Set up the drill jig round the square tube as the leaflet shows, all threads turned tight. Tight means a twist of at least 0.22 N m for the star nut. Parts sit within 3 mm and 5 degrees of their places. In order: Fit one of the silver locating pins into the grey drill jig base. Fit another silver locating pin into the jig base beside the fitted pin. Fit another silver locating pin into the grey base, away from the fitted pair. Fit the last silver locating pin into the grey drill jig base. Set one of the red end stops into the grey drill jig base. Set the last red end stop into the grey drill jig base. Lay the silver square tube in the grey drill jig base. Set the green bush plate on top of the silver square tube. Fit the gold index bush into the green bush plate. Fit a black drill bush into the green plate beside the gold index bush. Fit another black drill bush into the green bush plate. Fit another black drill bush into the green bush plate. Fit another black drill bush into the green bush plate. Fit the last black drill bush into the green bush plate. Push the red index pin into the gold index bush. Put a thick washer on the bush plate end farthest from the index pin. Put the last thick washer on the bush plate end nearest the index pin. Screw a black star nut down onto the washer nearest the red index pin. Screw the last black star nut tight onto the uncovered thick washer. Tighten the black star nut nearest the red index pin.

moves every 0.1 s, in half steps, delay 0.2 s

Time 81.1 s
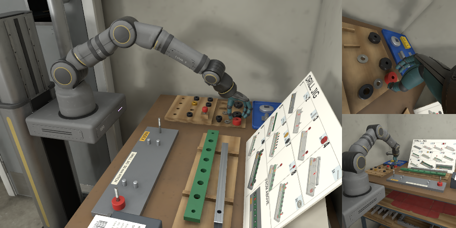C528 R558622470500600500598500522041t513513605i520566605m506566605e463543474

hold
hold
hold
hold
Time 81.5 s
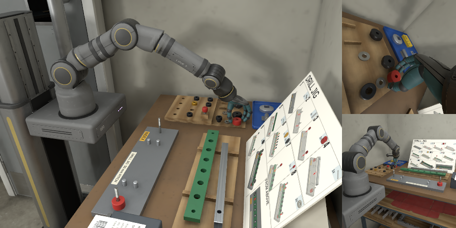C528 R558625470500600500598500522041t513513605i520566605m506566605e464544473

Rt500504500i500497500m500497500
Rt500506500i500495500m500495500
Rm500495500
Rt500505500i500495500m500495500
Rt500500499i500496500m500495500
Rt500499500i500496500m500495500
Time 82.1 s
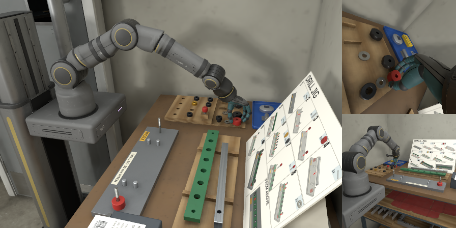C528 R558626470500600500598500522032t513517605i520562605m506562605e464545473

Ri499496500m499500500
Ri499496500m500501500
Rt500502500i499500500m500499500
Rt500506499i500499500m500496499
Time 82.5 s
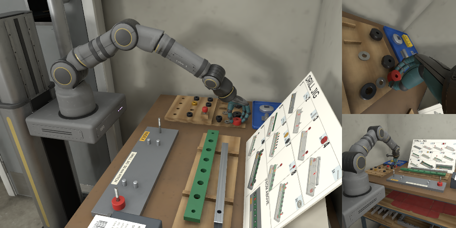C528 R558626470500600500598500522029t513516605i520557605m505558605e464545473

R498496499t500508499
R498482499i500497499
R491464498500498500500t500508499m500496499
R469442494500494500500i499496499
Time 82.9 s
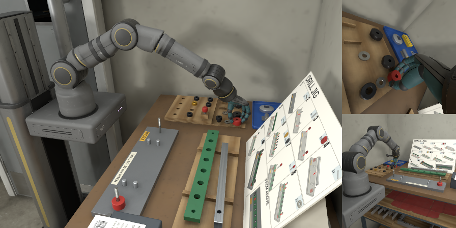C528 R558625470500600500598500522027t513518605i520557606m505557605e464544473

R443428485500490500500t501508498m500495498
R413428477500486500500t501510498i499496499
R391434473500484500500t501511498i500495499m500494498
R375444471500482500500t501512497
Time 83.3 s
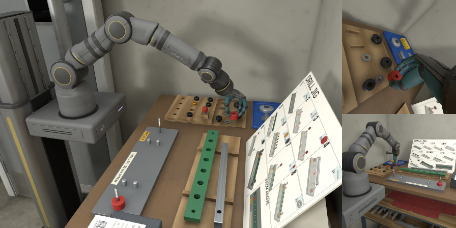C528 R553617469500600500597500525026t513518605i520557605m506557605e460539472

R367450472500482500500
R363456471499482502500m499494498
R361460469500482503500
R361464469500482503500
